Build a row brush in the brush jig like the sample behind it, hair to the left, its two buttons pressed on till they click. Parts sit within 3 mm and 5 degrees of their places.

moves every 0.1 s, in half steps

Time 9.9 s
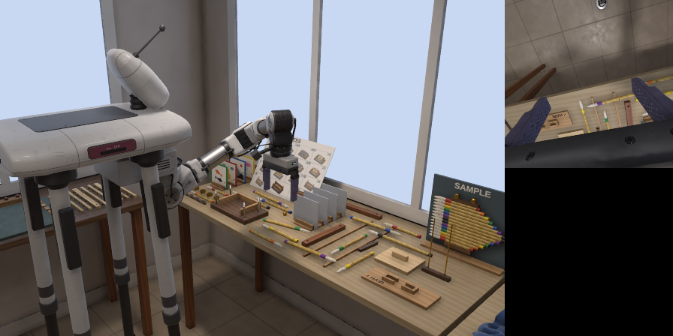C519 R523641587500600501436499577110e497615667

hold
B502498502
B506493508
B512486516
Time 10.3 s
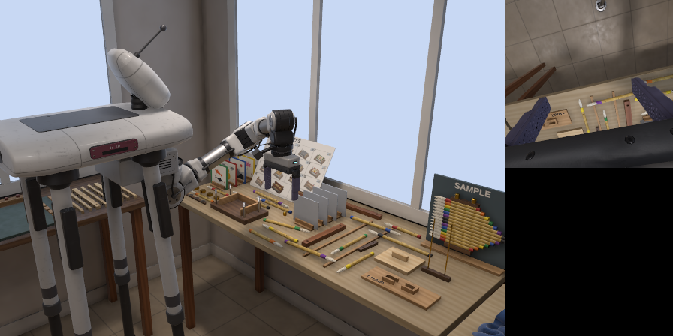C519 R525641589500600501435500576110e498615667

B519479525
B525472532
B530467538
B534463542
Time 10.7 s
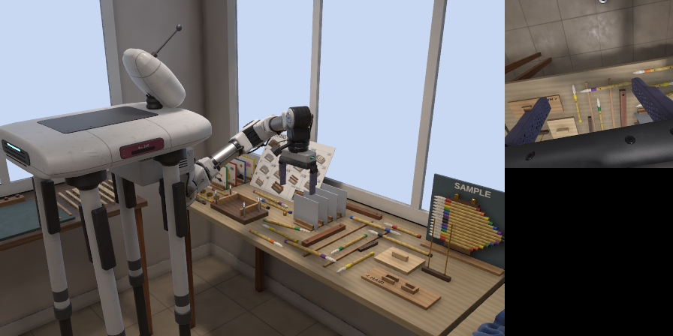C519 R540641600500600501428499569110e504615675

B537461545
B538460547
B538460548
B536461547
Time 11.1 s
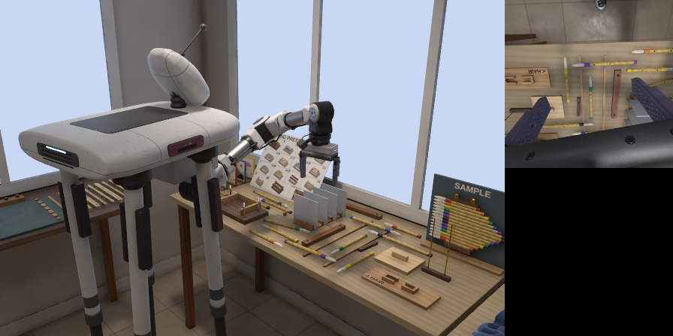C519 R559641620500600500419499559110e514615689

B534463544
B531467539
B526471533
B520477526
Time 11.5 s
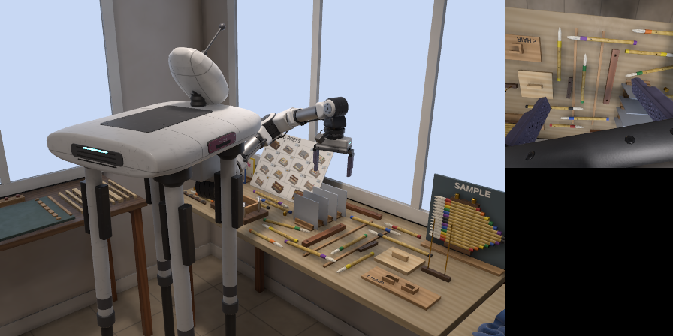C519 R571641635499600500414499551110e520615701

B514484518
B508492510
hold
hold
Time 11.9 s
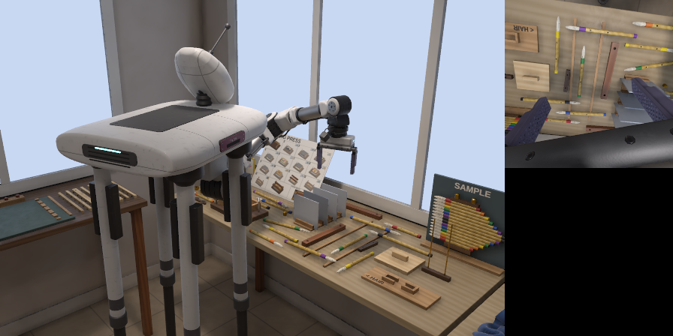C519 R575641641499600500412499548110e522615706

hold
hold
hold
hold
hold
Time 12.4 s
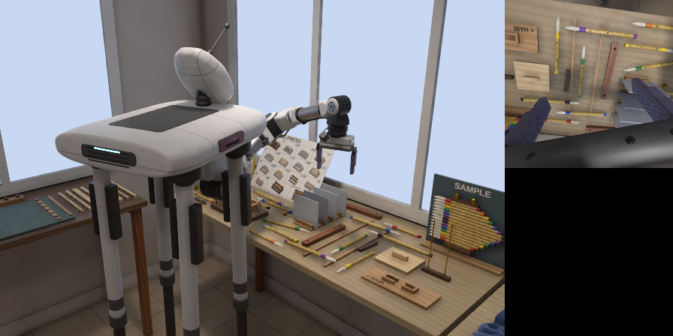C519 R575641641500600500412499548110e521615705

R502500482498494502476
R504500460496486501500
R512502425491468502500
R519506400487452503500
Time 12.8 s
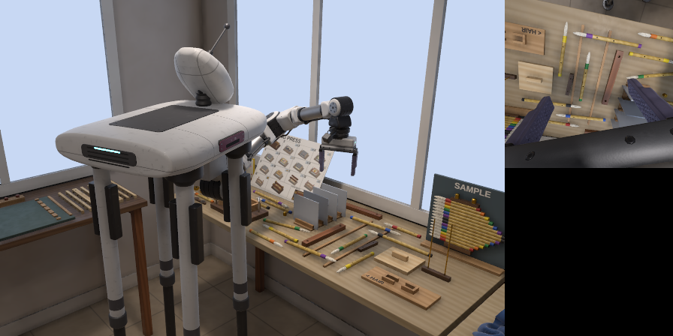C519 R576641633499600497407500538093e525613702

R528512387483442504500
R534518391481436504500e547502451
R542522400479432502500e550520459
R547528412480430498500e548536467
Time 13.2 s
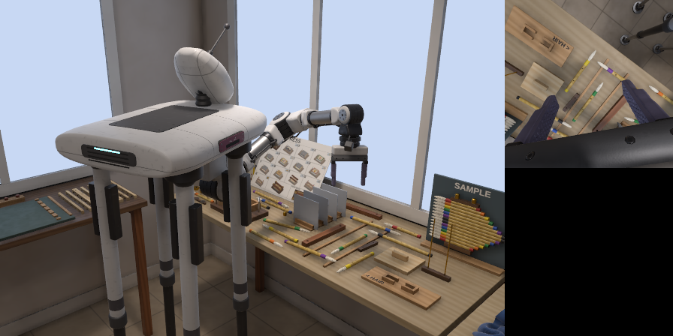C519 R582645611500599485400499495086e534613692

R553534423480430496500e540538476
R557538432479432493500e537544479
R561540443480432490500e532540482
R565544453482430488500e522526484
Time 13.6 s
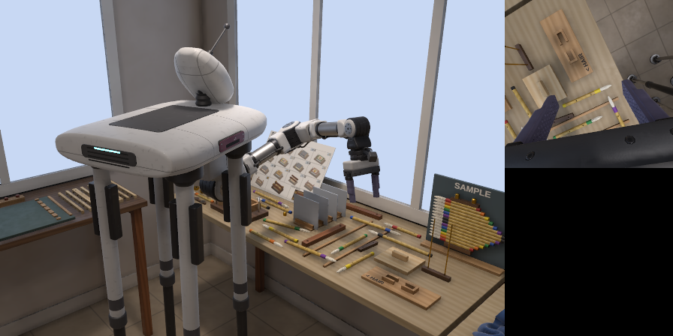C519 R594652597514596475414499449086e542620686

R568546461484430486500e514508483
R568548469487432485500
R568550478489432483500
R571552484490430481500e517498469
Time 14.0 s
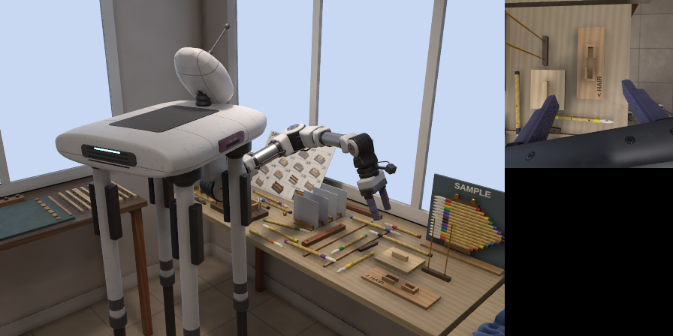C519 R607662590535591479448500415086e545621681

R572552491492430480500e528522463
R573556495494432480500e534530454
R573558501496432479500e535526442
R574560506500430480500e533520429
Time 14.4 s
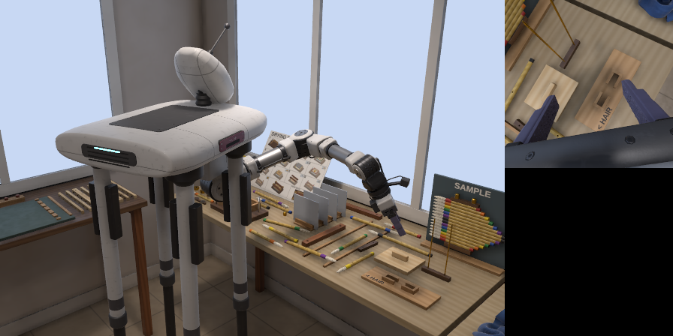C519 R622673589553585496494500400086e551625672

R576564510502430480500e534522415
R579568511505430478500e535532403
R583574514507432479500
R581582513508434483500
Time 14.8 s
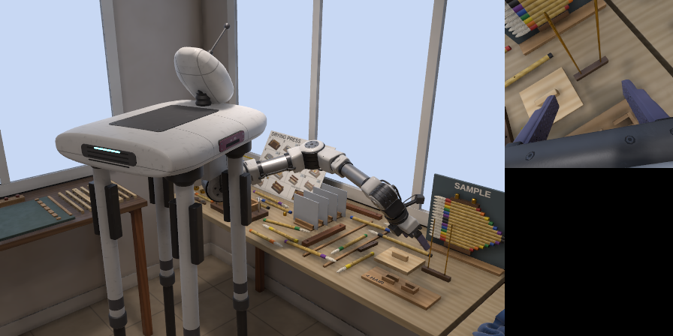C519 R637687590559577526541500409086e558631653

R571580511509446488500
R556574508508462490500
R533556507506478493500
R513538505
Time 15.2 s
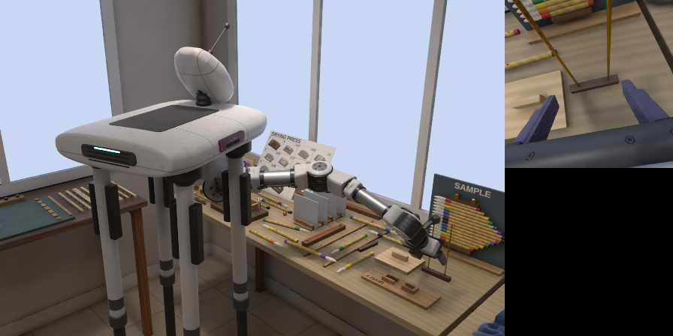C519 R648700592554571545565500424086e561644633

R503520503
hold
hold
hold
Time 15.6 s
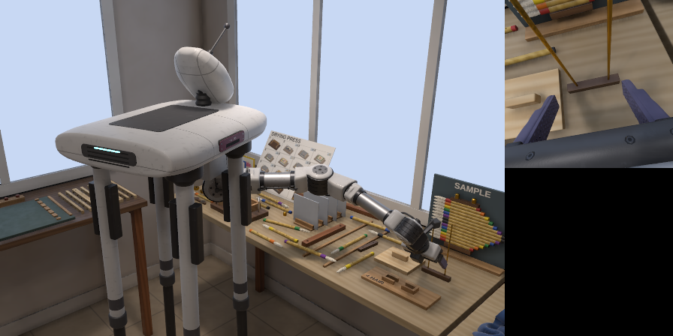C519 R649704592553570547566500425086e561645632

R518520512
R536538522
R541542529
R533530526
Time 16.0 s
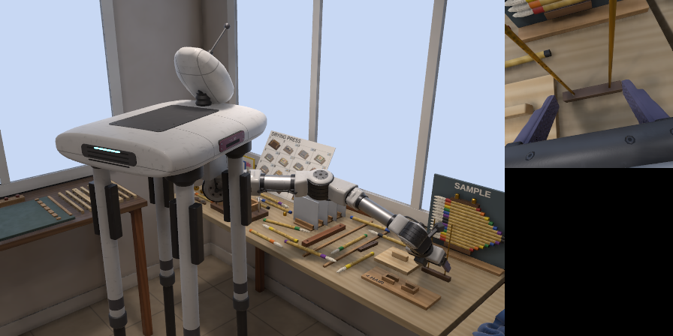C519 R655710596553571547566500425086e561650630

R522524521
R517522514
R510518508
R507512506
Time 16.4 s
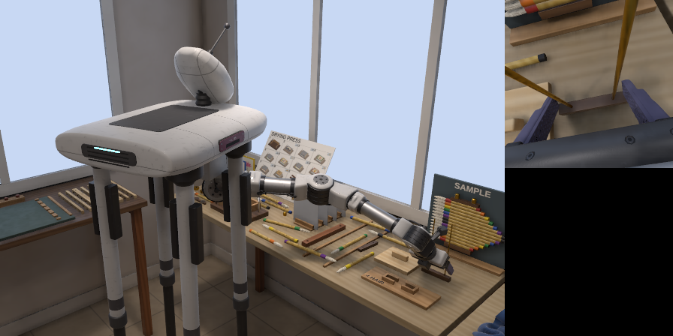C519 R659714599553571547566500425086e560653629

hold
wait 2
R500500500500500500460
R500500500500500500460
R500500500500500500460
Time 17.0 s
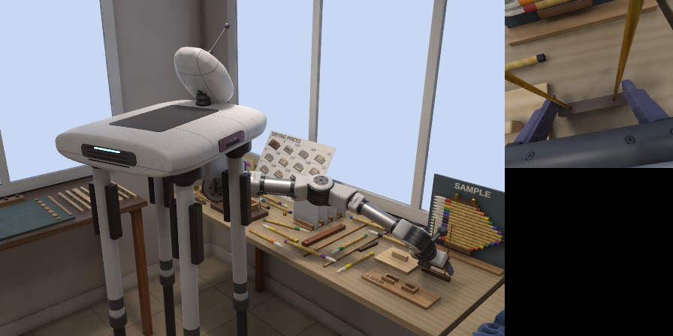C519 R659715599553571547566500425086e560654629

hold
R500500500500500500460
R500500500500500500460
R500496500500500500490
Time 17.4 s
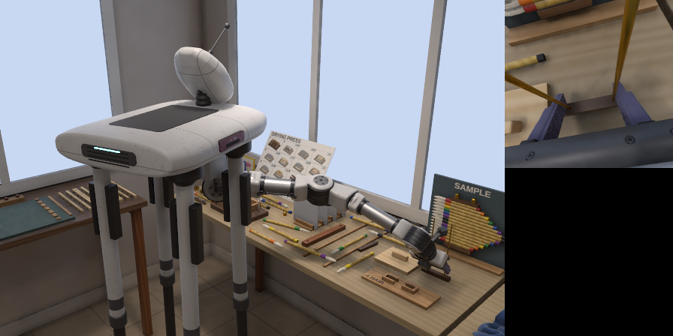C519 R659715599553571547566500425063e560654629

R500482500500500500490
R498462498500500500490
R489430494
R474408486
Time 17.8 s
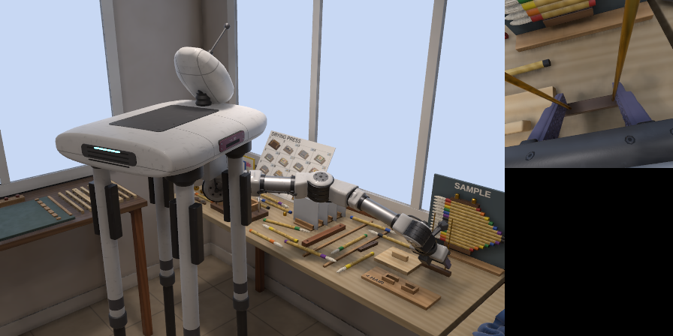C519 R658708599553570547566500425063e561649631

R444416468
R411446448
R391478436
R385496435
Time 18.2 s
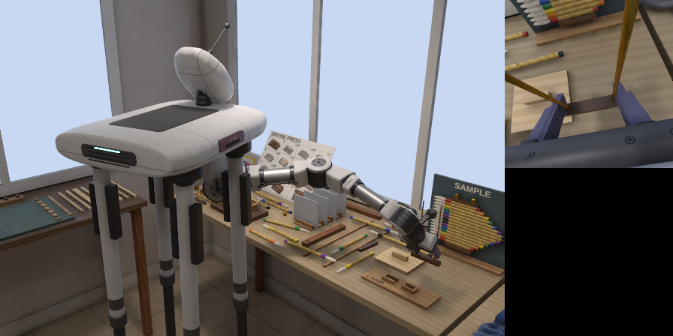C519 R645695591554570546566500424063e560639636

R384510432
R387518433
R404528443
R425538457
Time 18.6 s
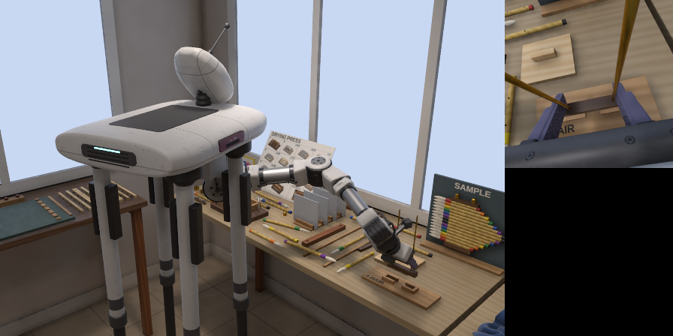C519 R623697578554570546566500424063e560638634

R458540477
R482534488
R497520497
hold
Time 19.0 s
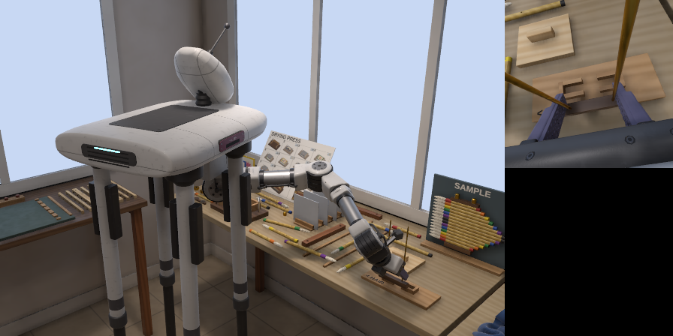C519 R615704574553570547566500425063e560642631

R502500500500500502500
hold
R500500500
hold
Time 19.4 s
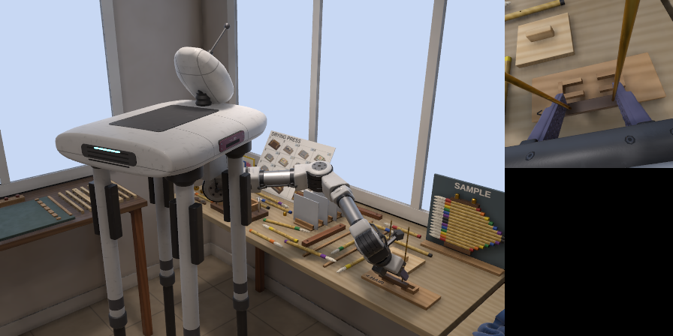C519 R615704574553571547566500425063e560642632

hold
R517500516489500506500
R535502530477500511500
R545504540470502514500
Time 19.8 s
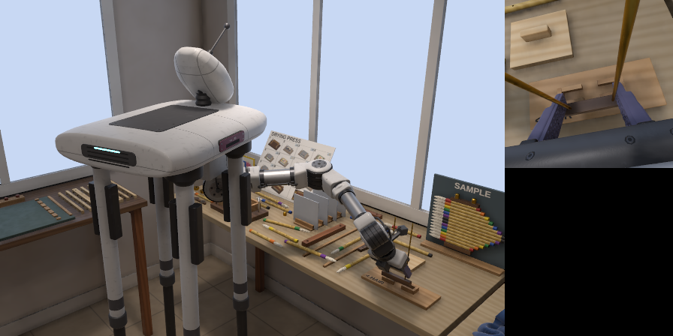C519 R619704578549578539566496425063e561642637

R542504535473502513500
R526506522482502508500
R510508508
R500512498
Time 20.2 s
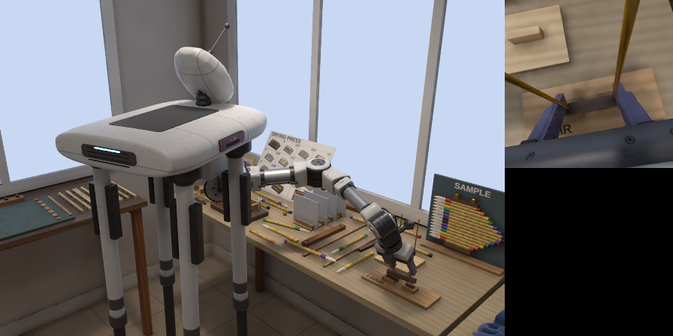C519 R624706582545584530566492425063e561644646

R500512500
R500512500
R500508502
R497506503
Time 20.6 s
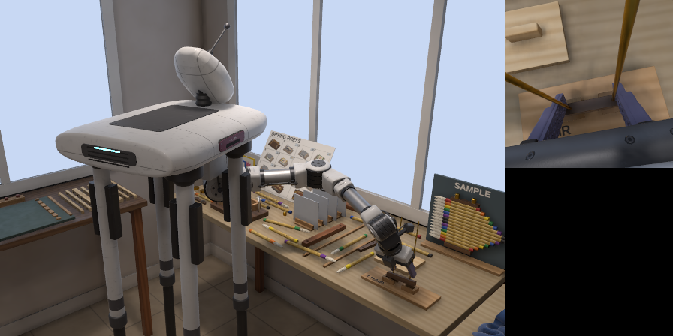C519 R624708582545584530565492425063e561645646

R497504503502500502500
R498504502507500506500
R500504500510500508500
R502504500509500506500
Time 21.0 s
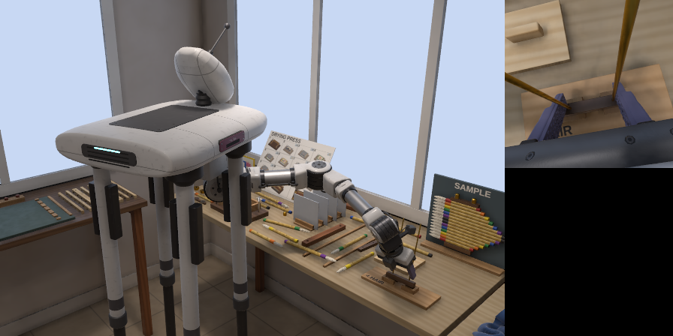C519 R624709582542584534566498425063e561645643

R503502503506500499500
R502500502510500490500
R498498500516500483500
R498498500519500479500
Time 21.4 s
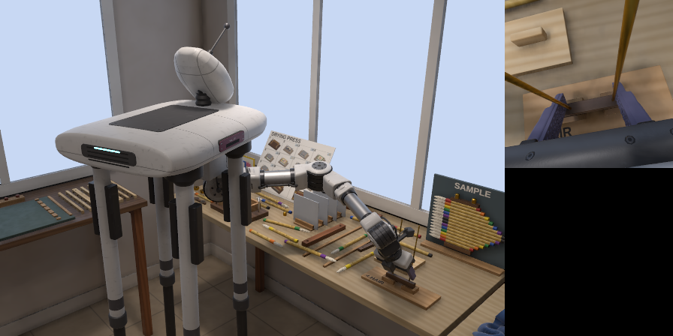C519 R623709582547579539566499425063e561645640

R498500500518500481500
R498506500511500488500
R500510500505500495500
R500514500
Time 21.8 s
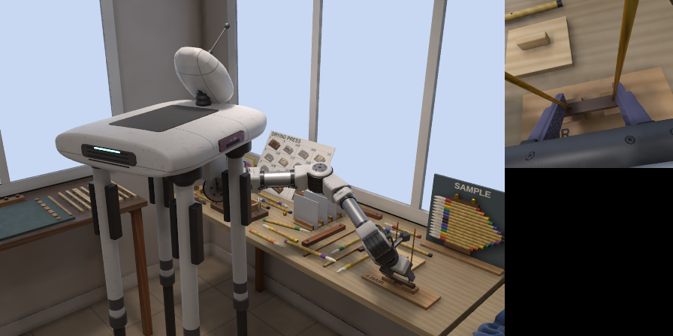C519 R623710581553572545566499425063e561645637

R500514500
hold
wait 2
R500502500500500500523
hold
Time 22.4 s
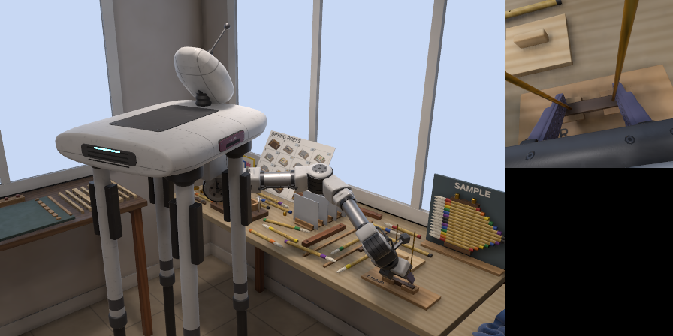C519 R623712581553571546566499425063e561646636

hold
hold
hold
hold
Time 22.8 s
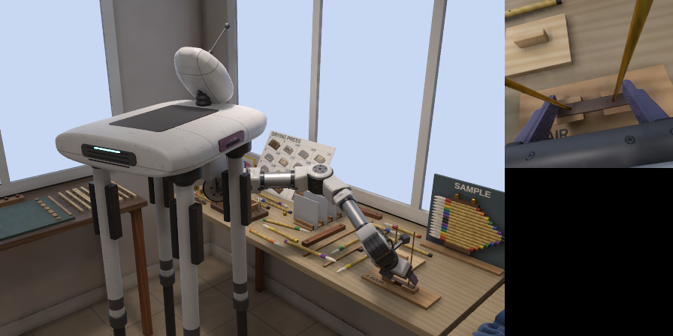C519 R623712581553571546566499425086e561646636

R498498498
R490494490
R477486481
R462478467
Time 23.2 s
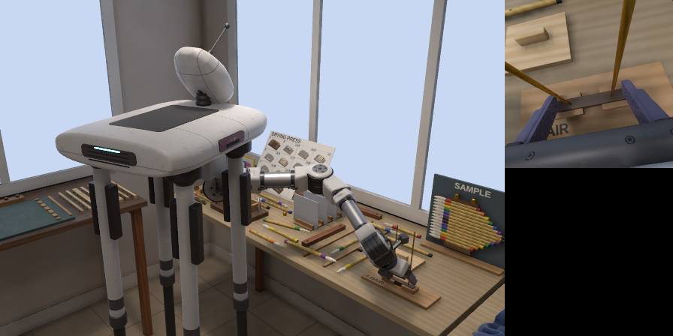C519 R621711579553571545566499425086e561645635

R455472462
R467480471
R486492489
R498500500
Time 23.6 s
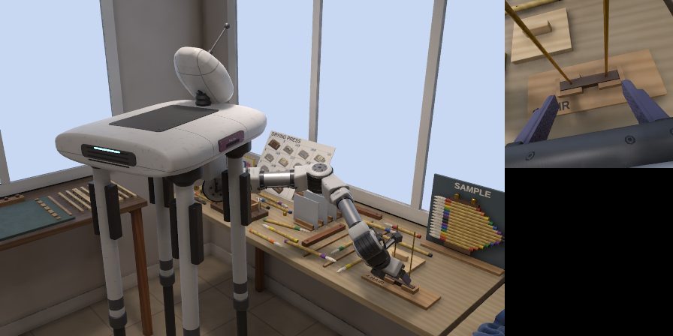C519 R614707574553571545566499425086e560644632

hold
R498498502500500500460
R487496505500504500460
R470492516500508500460e500480531
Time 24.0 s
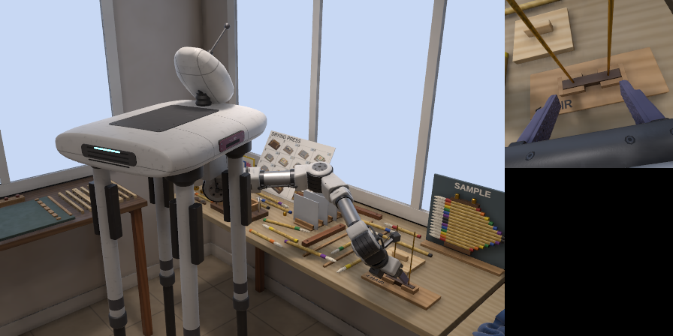C519 R613706575554571545564499424073e560643633

R449482536500514500460
R436474562500522502460
R444472588500530502500
R467472607500536502500
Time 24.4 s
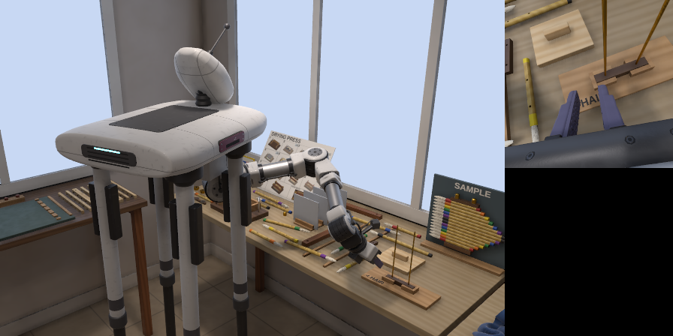C519 R602702586560572536553499415026e559635651

R495476618500540502500
R515478620502544502500
R532482617502548502500
R543484615501550504500e401474647
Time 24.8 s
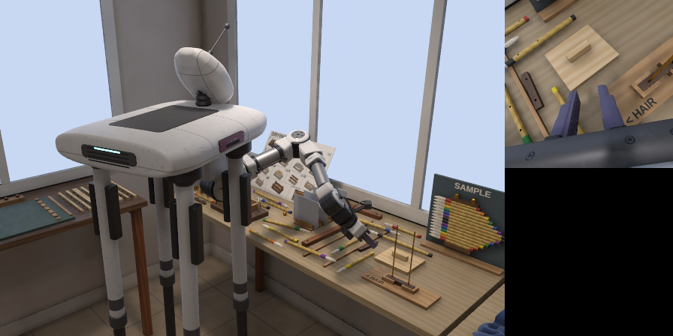C519 R605697612567573513520499402026e546628684

R552486613499552504500e395482629
R554488610500552502500e395488610
R559492607502554502500e409494583
R560494603502552502500e427492556
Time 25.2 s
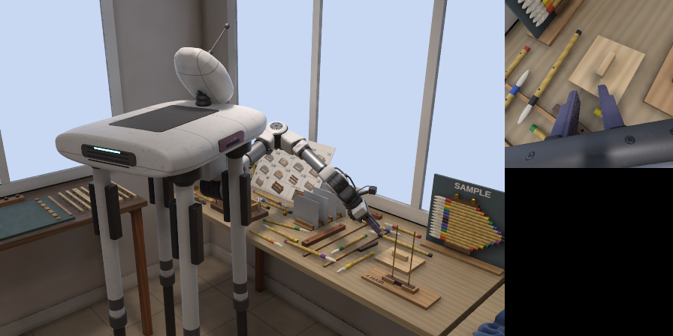C519 R615695632566575492488500401026e526625707

R558492592502548502500
R554492583500544500500
R554494581500540500500
R556498583502538500500
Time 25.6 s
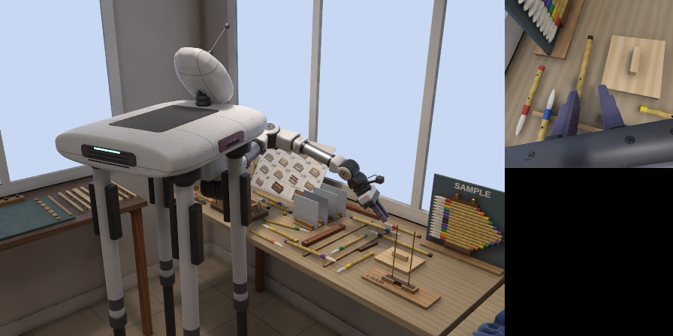C519 R628694652559576470456499410026e518627713

R555500585502538500500
R560502591502540500500
R563506597502540500500
R563518597502536500500
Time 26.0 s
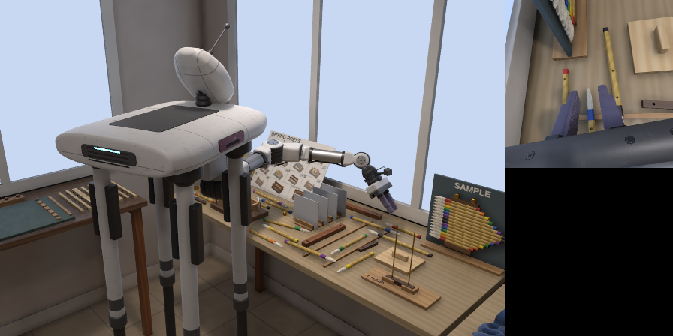C519 R641695671548576456433499426026e522646714

R560530593502530500500
R546550571502518498500
R530564543502508498500
R514560521
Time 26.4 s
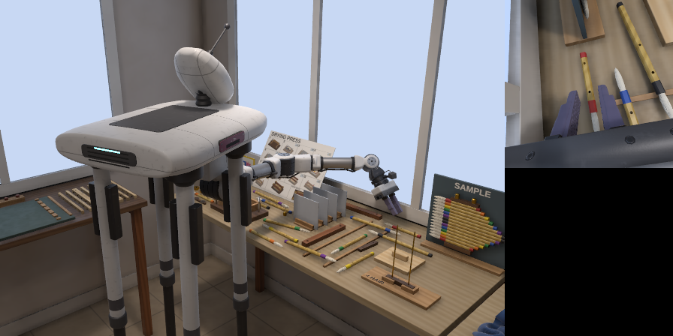C519 R649705683542576451425499434026e534656705

R506540509
R502520502
hold
hold
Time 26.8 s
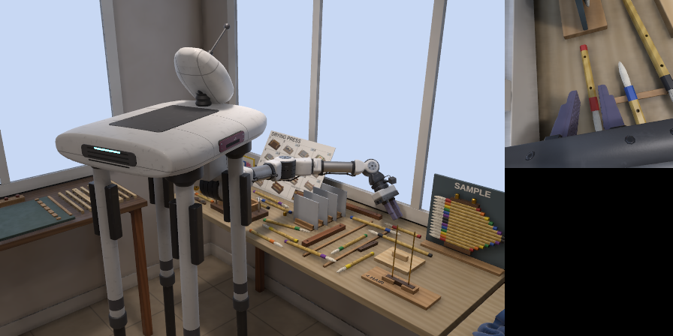C519 R649709684542577452425500434026e534659704

hold
R511516488500502500495
R521530476
R517540477
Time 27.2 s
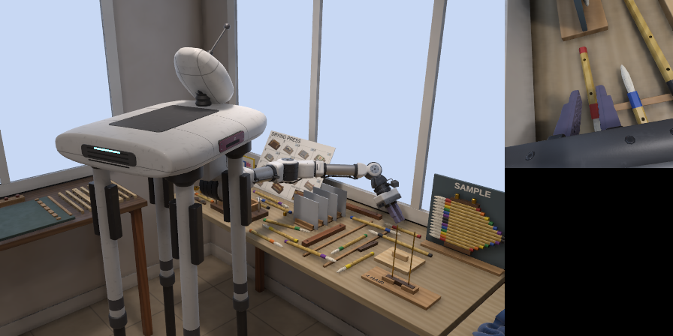C519 R652713681542577451424500435021e537661701

R508538491
R500532500
R500526500
R500518502
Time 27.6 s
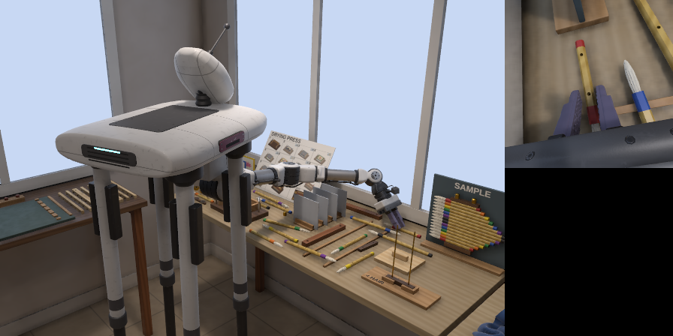C519 R652719680542577451424500435021e538664700

R500510500
hold
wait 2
R500500502500500500479
hold
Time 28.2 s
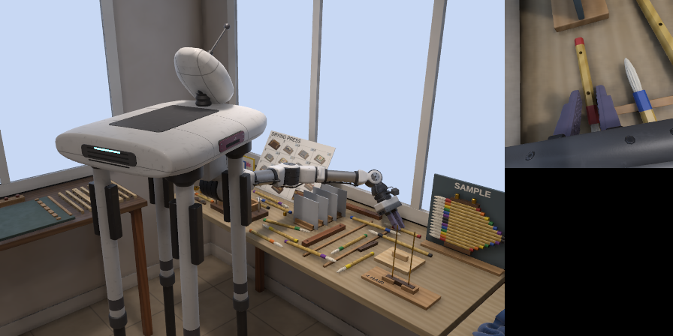C519 R652720680542577451424500435021e538665699

hold
hold
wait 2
R500490498
R497476493
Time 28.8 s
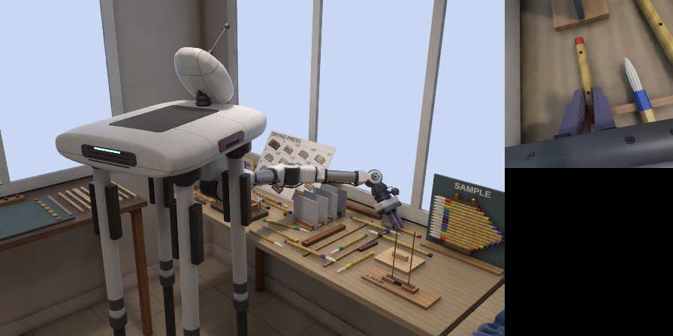C519 R652720680542577451424500435013e538665699

R489454475
R475436446
R462428418
R453426404500500500500
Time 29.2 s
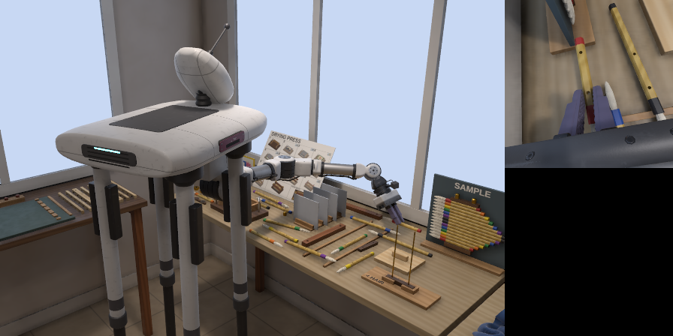C519 R649710673542577452425500434013e533658706

R448428397
R449430393
R450430391
R449432393
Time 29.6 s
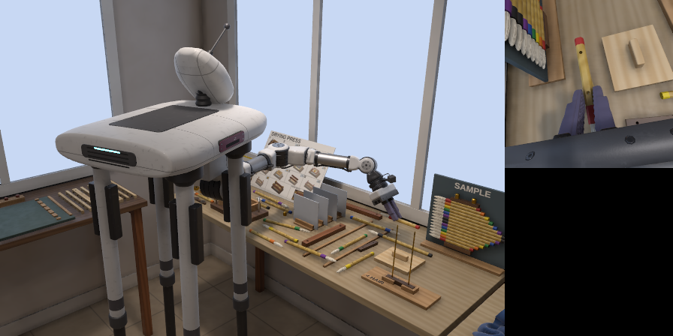C519 R638695652543577452425500434013e528646710

R449432393
R449434393
R448434391
R448434391
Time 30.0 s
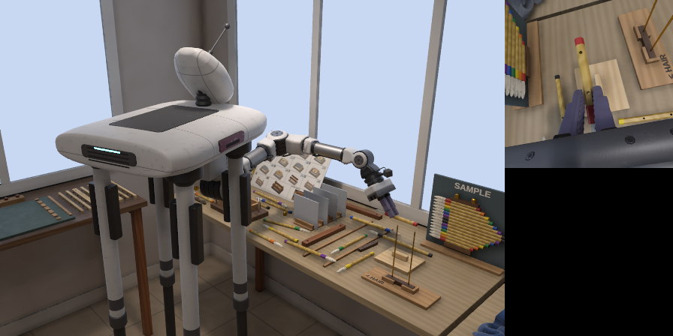C519 R626680628543577452425500434013e528632708

R447434393e507426467
R448436391e514440462
R448438391e522470466
R448440391e534496464
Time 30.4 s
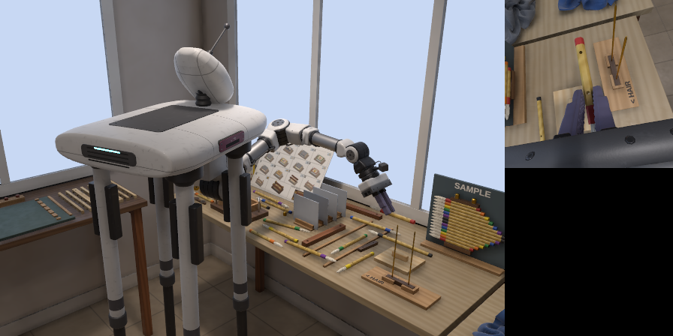C519 R615666606543577452425500434013e530621701

R452448400e538512467
R456462411e535502462
R469484436
R483506466
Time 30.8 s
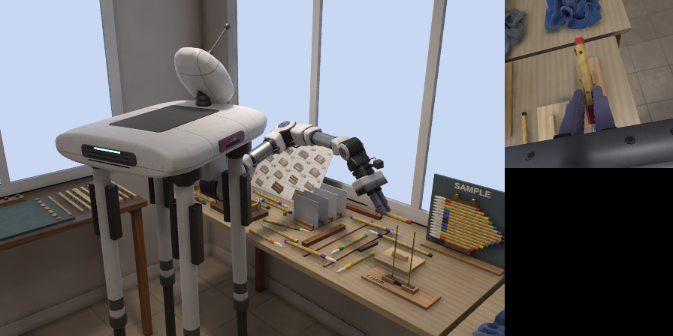C519 R607658588543577452425501434013e537620694

R494518489
hold
hold
R500500500
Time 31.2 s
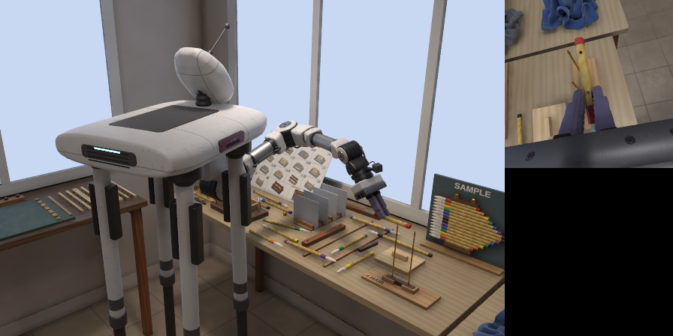C519 R606661586543577452425500434013e537621693

hold
R513502499
R533504497
R546506495500498502500
R546508495
